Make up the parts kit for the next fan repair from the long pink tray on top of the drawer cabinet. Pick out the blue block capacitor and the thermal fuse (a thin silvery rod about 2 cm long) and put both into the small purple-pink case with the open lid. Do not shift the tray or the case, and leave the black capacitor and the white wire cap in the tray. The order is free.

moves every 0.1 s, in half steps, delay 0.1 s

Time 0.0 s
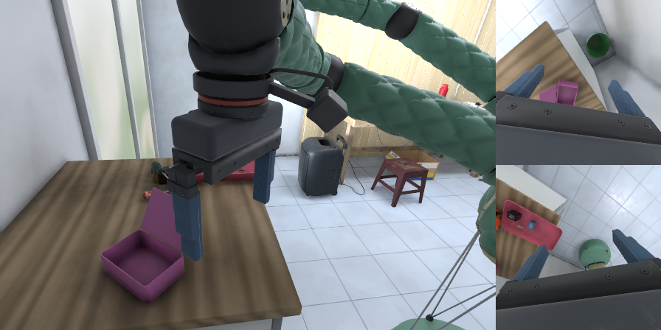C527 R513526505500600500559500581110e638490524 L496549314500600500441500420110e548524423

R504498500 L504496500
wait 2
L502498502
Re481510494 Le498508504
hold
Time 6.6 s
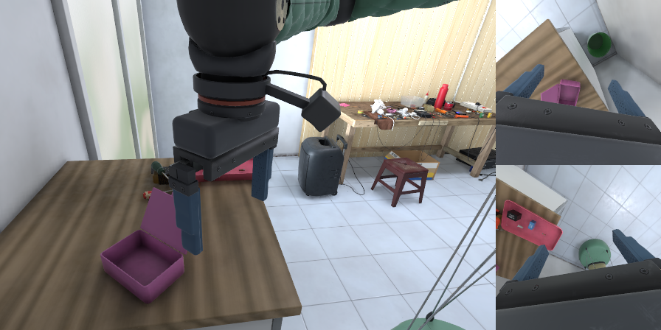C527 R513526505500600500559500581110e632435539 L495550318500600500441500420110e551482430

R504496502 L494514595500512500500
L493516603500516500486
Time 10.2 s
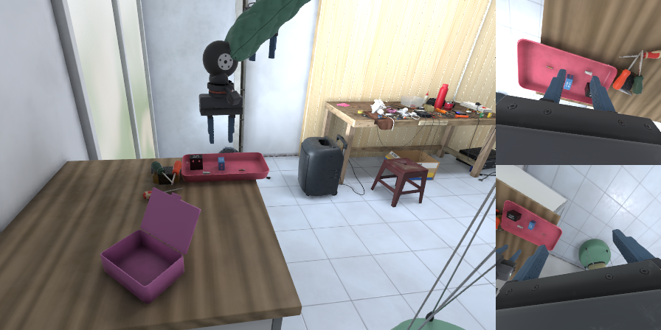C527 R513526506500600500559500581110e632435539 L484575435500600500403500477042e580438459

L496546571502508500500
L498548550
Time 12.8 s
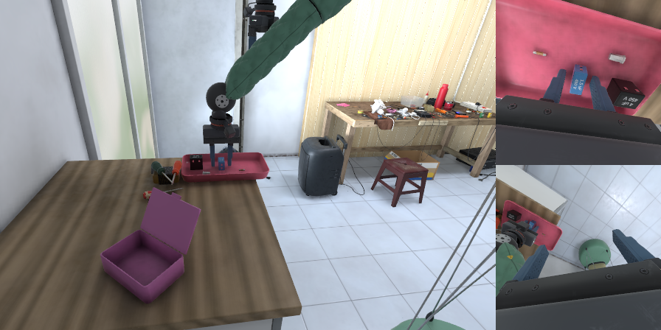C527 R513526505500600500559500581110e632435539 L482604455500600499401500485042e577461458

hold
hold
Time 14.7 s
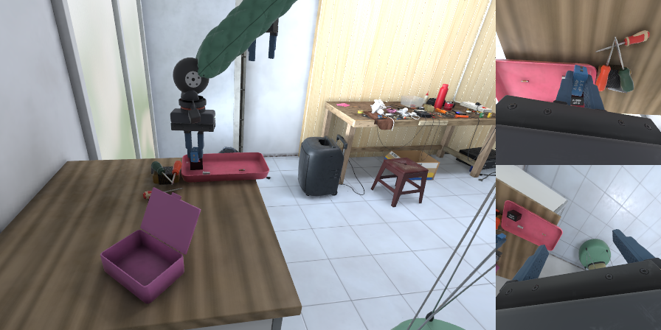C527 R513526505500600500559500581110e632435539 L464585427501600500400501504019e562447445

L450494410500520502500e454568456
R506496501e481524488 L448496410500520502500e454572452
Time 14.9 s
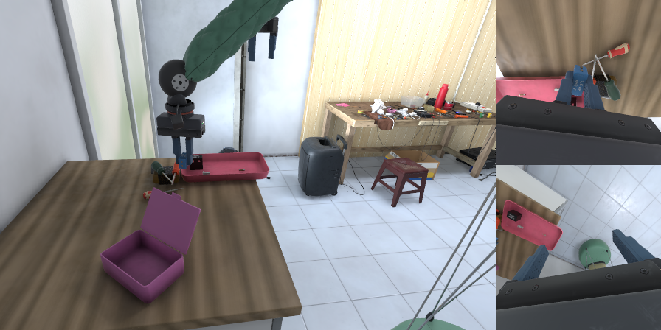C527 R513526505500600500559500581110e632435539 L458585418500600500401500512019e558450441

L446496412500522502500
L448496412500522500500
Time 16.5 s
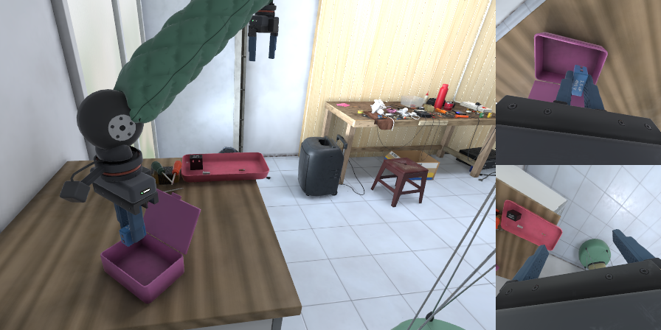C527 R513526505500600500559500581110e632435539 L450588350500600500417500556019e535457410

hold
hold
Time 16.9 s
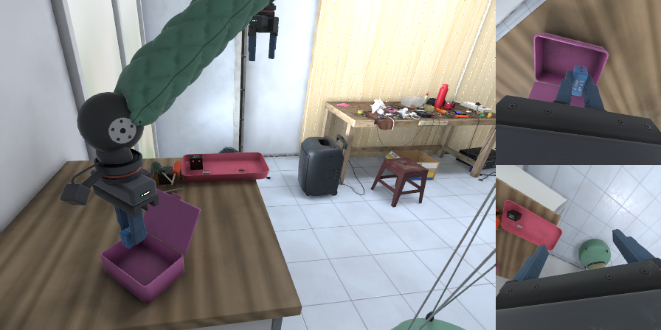C527 R513526505500600500559500581110e633435539 L450588350500600500417500556019e535458410

L506494501
hold
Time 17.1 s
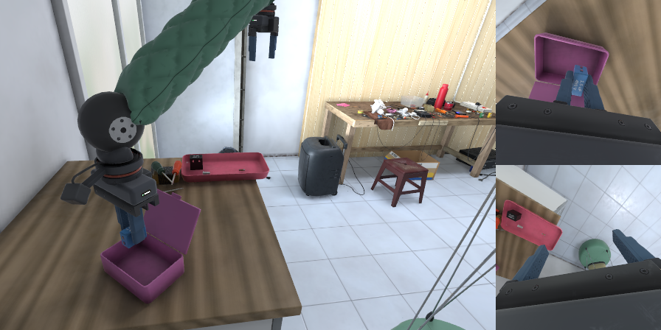C527 R513526505500600500559500581110e633435539 L450588350500600500417500556019e535458410

hold
hold
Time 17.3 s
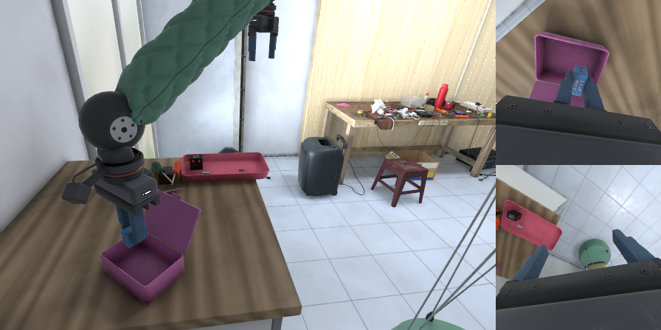C527 R513526505500600500559500581110e632435539 L451588351500600500418500557019e535457410

L500510500
L498526498500498500500
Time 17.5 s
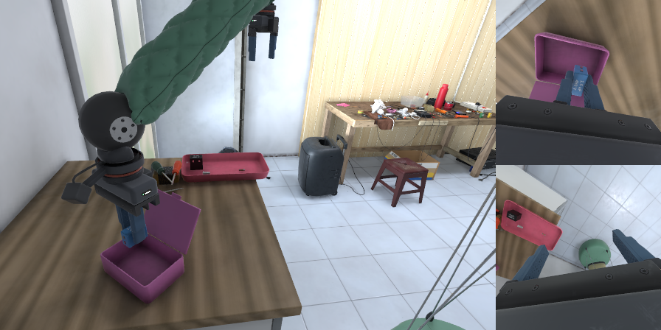C527 R513526505500600500559500581110e632435539 L450588351500600500418500557019e535457410

L500540498
L500546498
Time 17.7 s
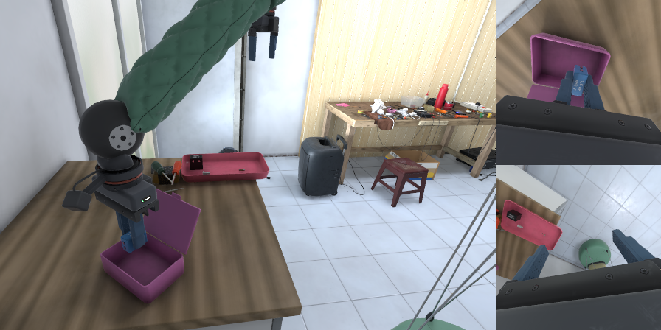C527 R513526505500600500559500581110e632435539 L450593351500600500417501556019e535460409

L502542500
L504532500e501560490
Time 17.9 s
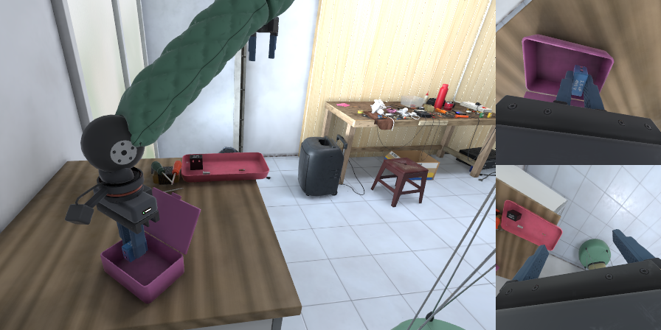C527 R513526505500600500559500581110e632435539 L450597350500600500417501556019e534465408

L504520500e506562497
L504512502500500502512e506558499
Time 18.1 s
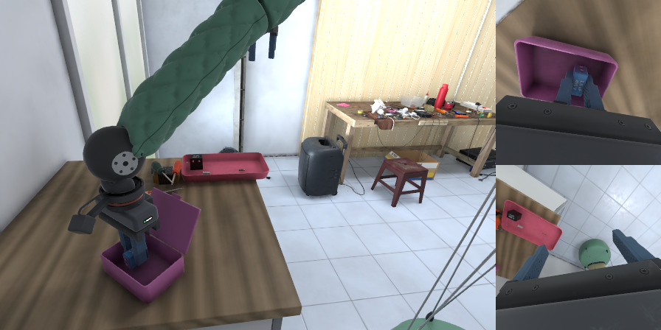C527 R513526505500600500559500581110e632435539 L450602350500600500417501556019e534468407

L504506502e504544496
L504498500500500500500e499532490
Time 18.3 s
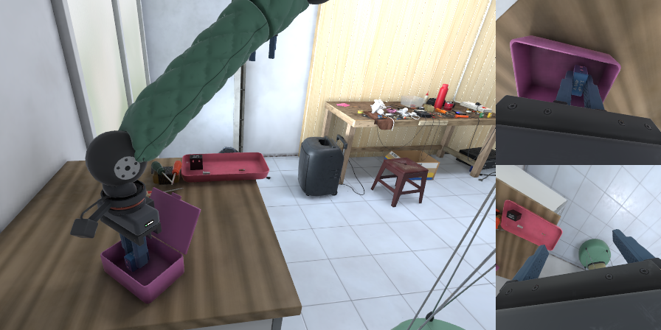C527 R513526505500600500559500581110e633435539 L450604351500600500417500556027e535472408

Le499526490
L502496498
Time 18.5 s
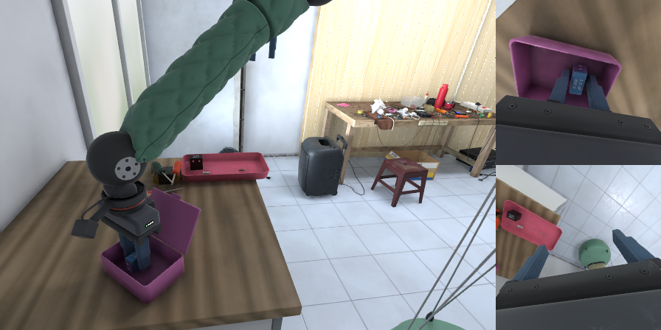C527 R513526505500600500559500581110e633435539 L450603351500600500417500556031e536473409

hold
hold
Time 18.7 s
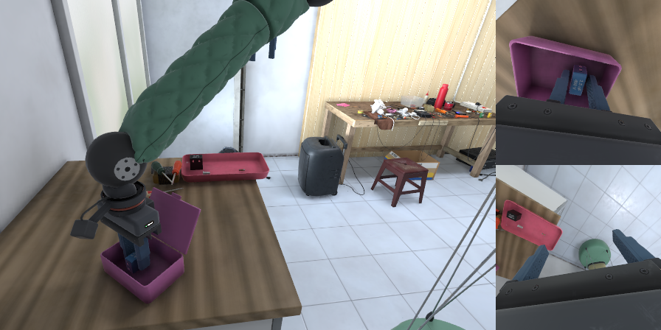C527 R513526505500600500559500581110e632435539 L450604350500600500417500556031e536473408

hold
L504476502
L502456502
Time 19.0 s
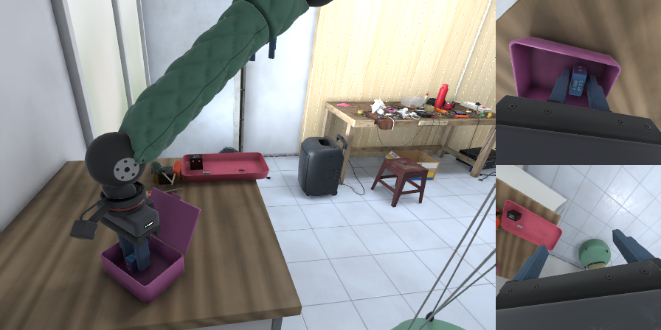C527 R513526505500600500559500581110e632435539 L450604350500600500417500556031e536473408

L497434510
L490426525500502500500
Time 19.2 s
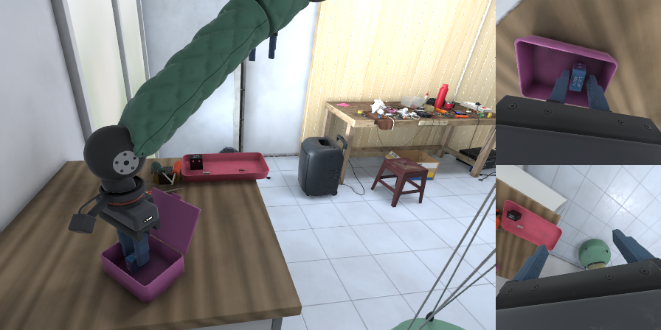C527 R513526505500600500559500581110e632435539 L449599351500600500417500556031e536470410

L474436552500506500500
L462458576500510500500
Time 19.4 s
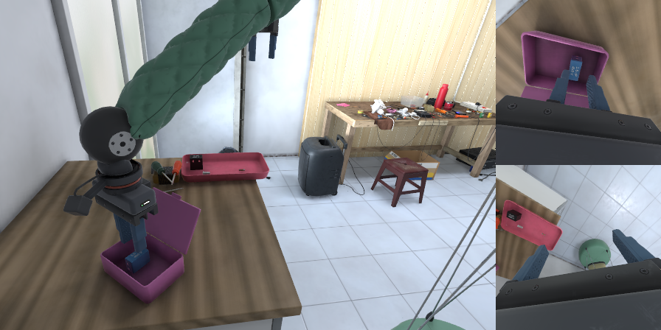C527 R513526505500600500559500581110e633435539 L448592353500600500417500556031e537465412

L462480594502516498500
L471490601502520498500
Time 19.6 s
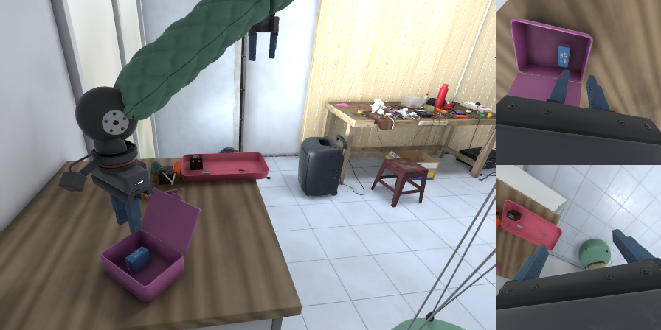C527 R513526505500600500559500581110e632435539 L444588361500600500419500559031e538464415

L498496597502520500500
L523496602502522500500
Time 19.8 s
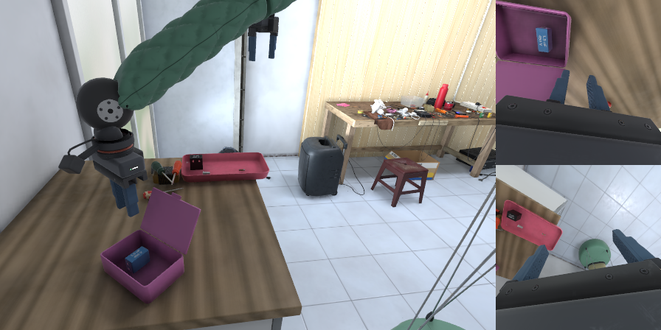C527 R513526505500600500559500581110e632435539 L440587371502600500424501565031e540465417

L547494596502522500500e532506547
L562494587502522498500e532500545
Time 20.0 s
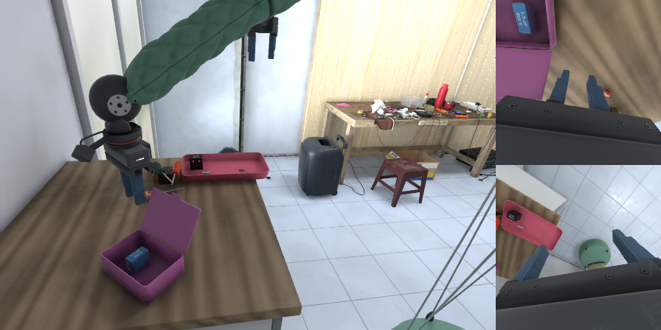C527 R513526505500600500559500581110e632435539 L442587383502600501430501571031e543464423

L570494584502522498500
L571496580502522498497
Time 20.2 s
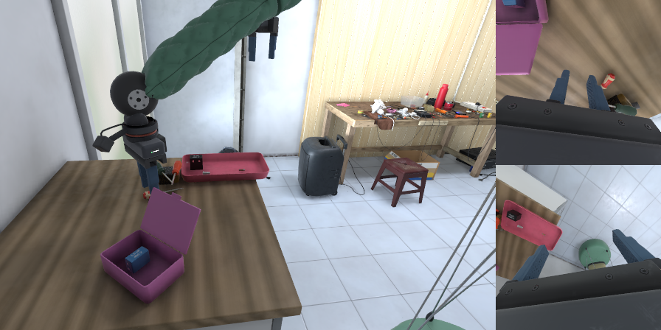C527 R513526505500600500559500581110e633435539 L448587392502600501436500577031e548461430

L571498580502522498497
L571498580502522498500
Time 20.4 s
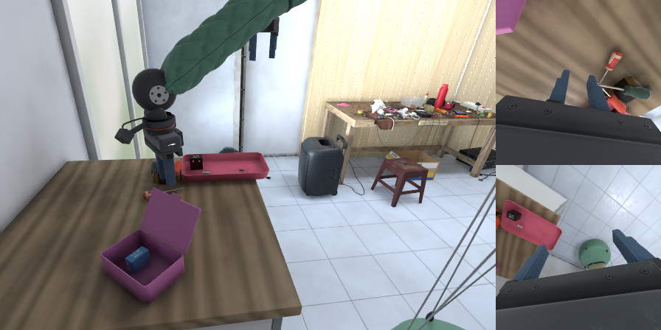C527 R514526505500600500559500581110e632435539 L456587401503600502442500582031e553459436

L571498578502522498500
L571496580502522498500
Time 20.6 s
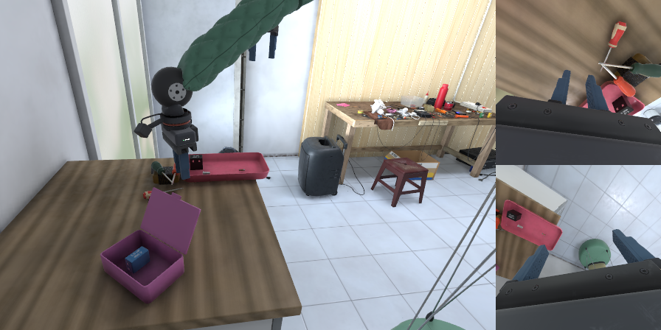C527 R513526505500600500559500581110e632435539 L463587410504600502449500586028e560457443

L573494582502522496500e546502540
L573494580500522496500e546504538
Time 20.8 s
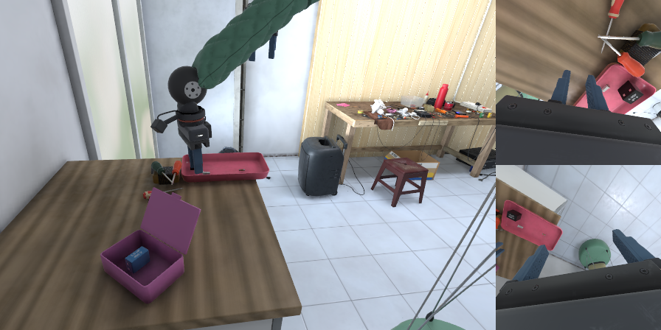C527 R513526505500600500559500581110e632435539 L470587418505600502457500590028e566455449

L573496580500522498500
L573498580502522498500e545506534
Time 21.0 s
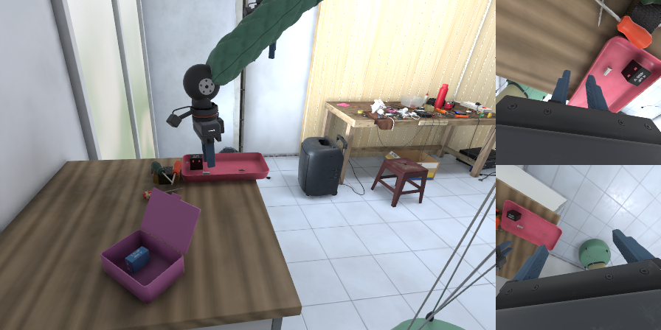C527 R513526505500600500559500581110e632435539 L478587427506600502464501593028e572452454

L571506576502520496500e525486516
L567514572500518498500e504478502
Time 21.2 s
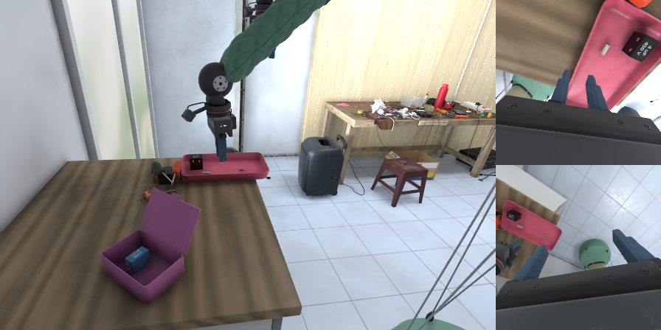C527 R514526506500600500559500581110e632435539 L486587436507600502472500596028e579450459

L558528565502514498500e498496498
L547546550502508498500e494530499
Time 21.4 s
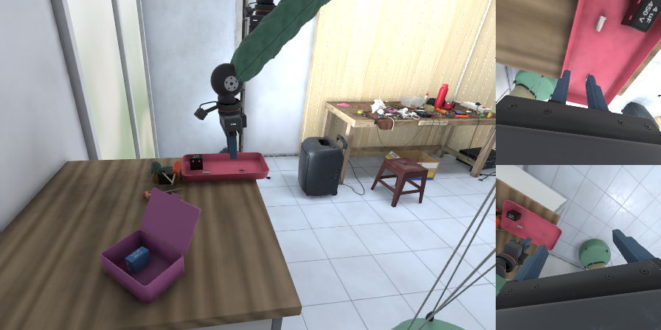C527 R514526506500600500559500581110e632435539 L493589444508600501479501598028e581445460

L529554530e486552495
L513550513
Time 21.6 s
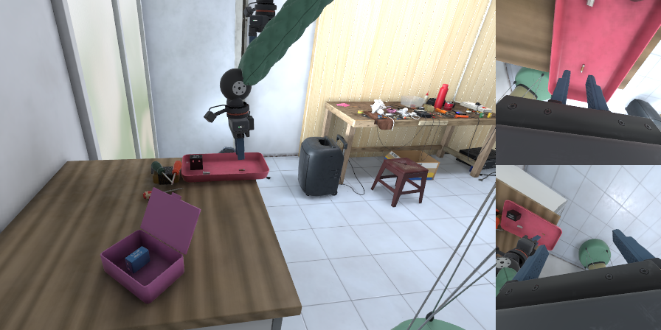C527 R514526506500600500559500581110e632435539 L498594450508600501482501598028e581445460

L504538502
L504526498
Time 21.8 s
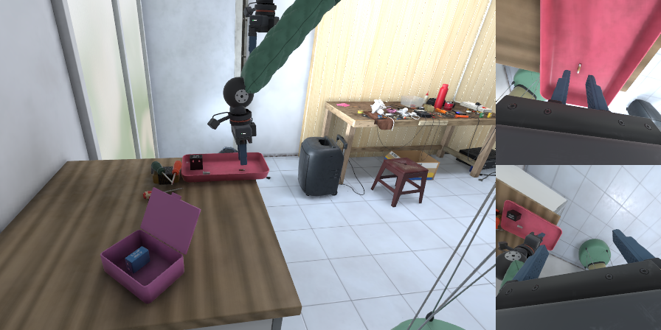C527 R513526506500600500559500581110e632435539 L500599452509600501482501598028e581449460

hold
L502500498
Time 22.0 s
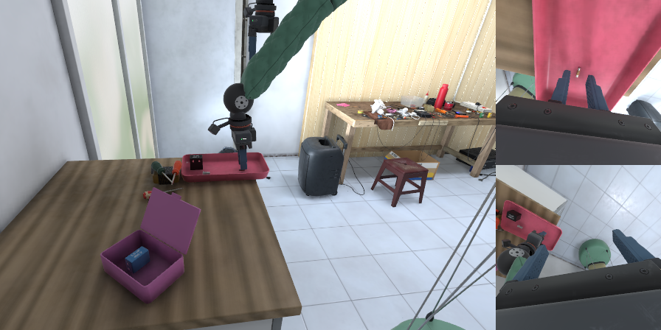C527 R513526506500600500559500581110e632435539 L500603452509600501482501598028e580451460

hold
hold
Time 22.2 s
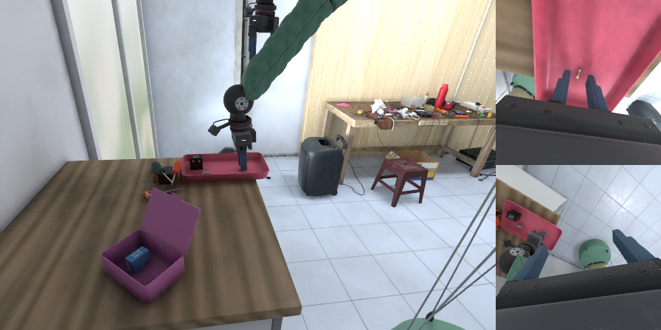C527 R513526506500600500559500581110e632435539 L500603452509600501482500598028e580452460

hold
hold
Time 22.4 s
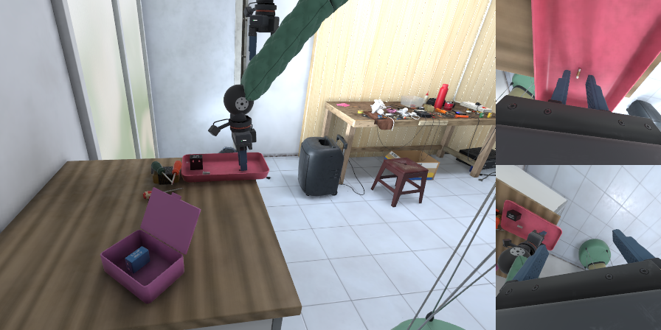C527 R514526506500600500559500581110e632435539 L500603452509600501482500598028e580452460

L500498496
L500498496
L500498496
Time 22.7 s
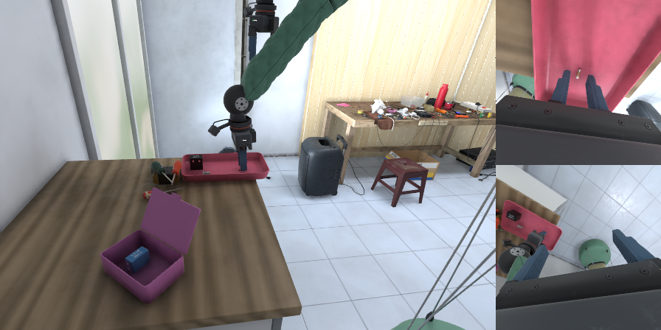C527 R513526506500600500559500581110e632435539 L500603452509600501482500598028e580452460

hold
hold
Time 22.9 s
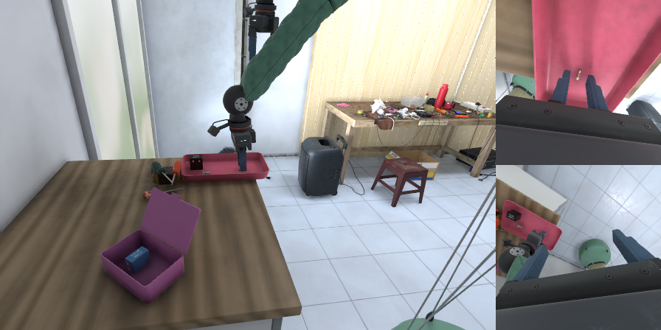C527 R513526506500600500559500581110e632435539 L499604452509600501482500598028e579452459

hold
L504500500500502500483
L504504500500504500500
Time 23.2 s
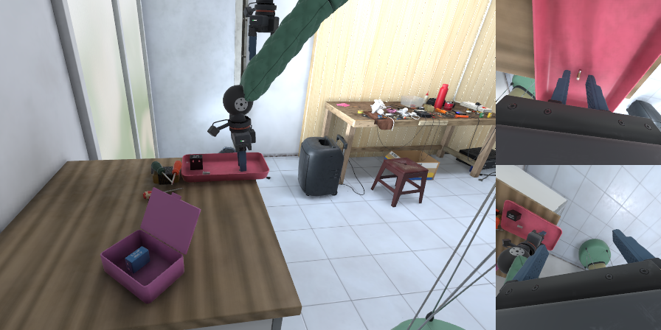C527 R513526506500600500559500581110e632435539 L499604452509600501482500598028e579452459

L504506500
L502506498
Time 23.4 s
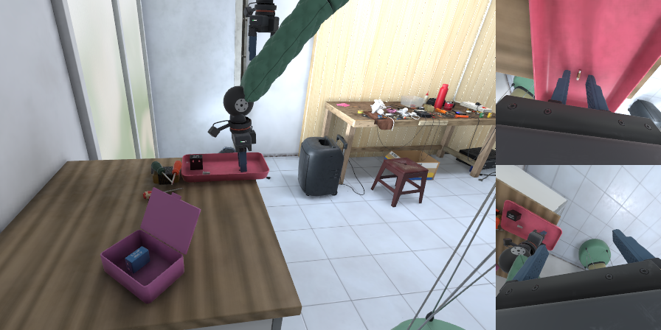C527 R513526506500600500559500581110e632435539 L500605452509600501484501599028e579453459

L502504498
hold
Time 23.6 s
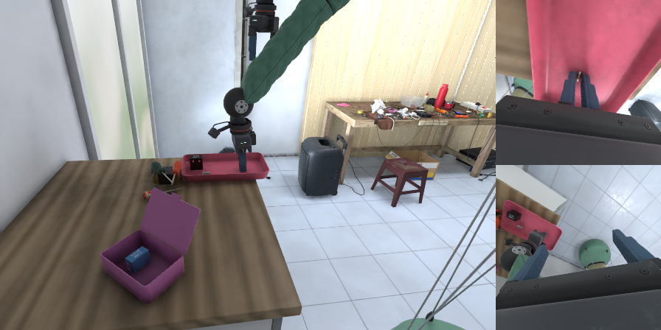C527 R513526506500600500559500581110e632435539 L500606452509600501484501599011e579453459

hold
L500498498500500500489
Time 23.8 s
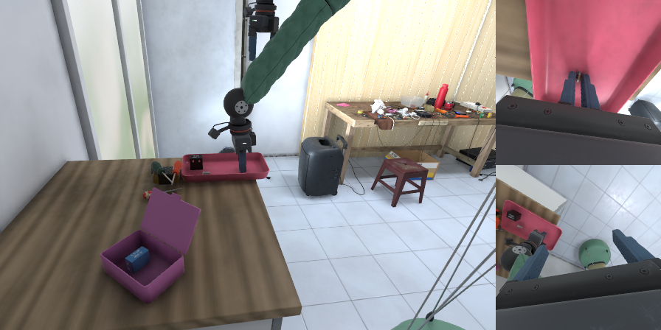C527 R513526506500600500559500581110e632435539 L500606452509600501484501599011e579454459

hold
hold
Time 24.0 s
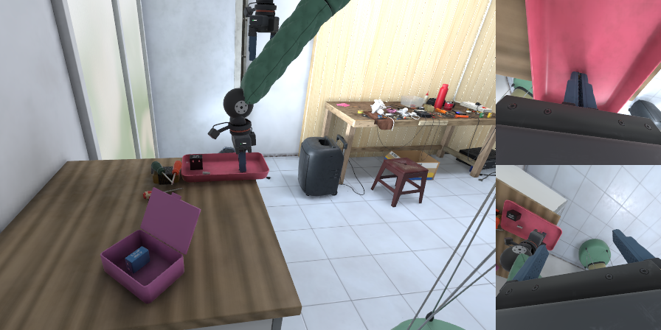C527 R513526506500600500559500581110e632435539 L500606452509600501484501599003e579454459

hold
L502486498
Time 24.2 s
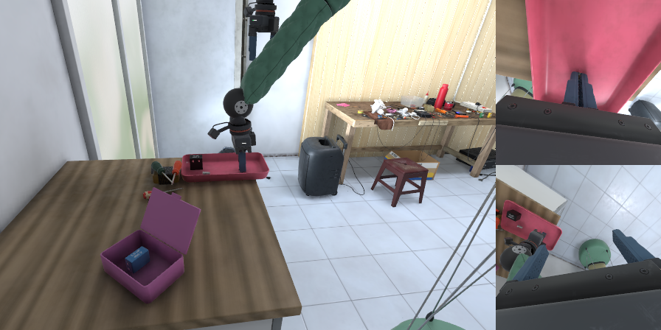C527 R513526506500600500559500581110e632435539 L500606452509600501484501599003e579454459

L502470498
L499446494
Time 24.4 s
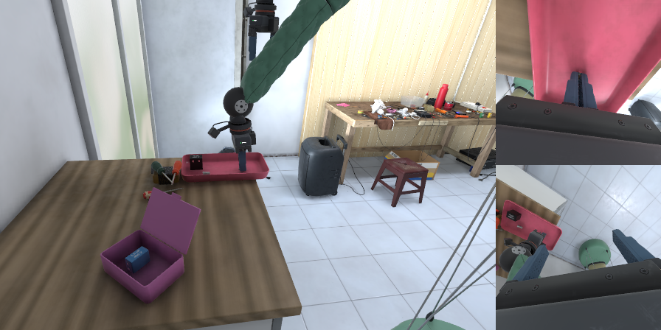C527 R513526506500600500559500581110e632435539 L500604452509600501484501599003e579453459

L499424484e495464494
L489416463500502500500e478450480
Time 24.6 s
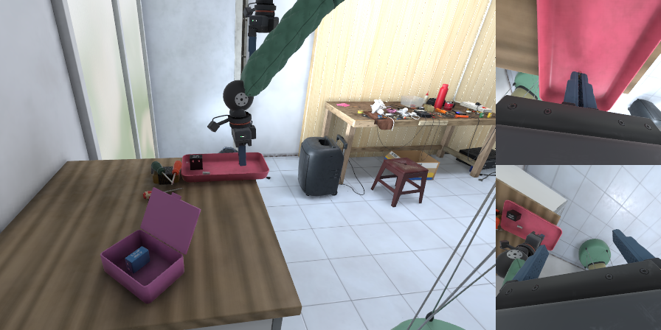C527 R513526506500600500559500581110e632435539 L499598451509600501484501599003e581450460

L478424436500506500500
L470444414502510500500
